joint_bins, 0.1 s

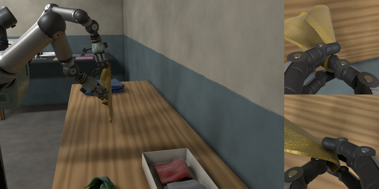R joints 132 19 -121 131 -51 -27 -91, 532 -13 254, 69 26 -68, 34 -94 -2, 0, tips 0 -6 145, 23 -4 143, 0 12 148, -23 -3 143. L joints 147 22 -124 101 -76 32 55, 550 171 386, 26 12 -96, 21 96 18, 0, tips 0 3 145, 23 3 144, 0 -14 148, -23 3 144. Torso joints 706. Base. Camera 458 -1401 674, 19 94 -29, 98 -20 0

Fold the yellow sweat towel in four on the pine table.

131 134 130 130 127 136 127 0 128 128 128 128 128 128 128 128 128 128 128 128 128 133 130 136 130 124 138 0 128 128 128 128 128 128 128 128 128 128 128 128 128 128 128 128
